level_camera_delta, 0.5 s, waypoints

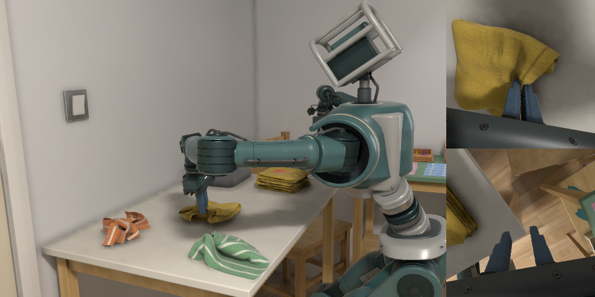R 396 323 1697, 1 100 0, 73 0 69, 29. L -73 417 1246, 10 98 19, -43 21 -88, 4. Base. Camera 1237, -1 19 98, 100 4 0

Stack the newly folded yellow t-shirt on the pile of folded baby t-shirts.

R500500500 L533344612478536521496 B500500500
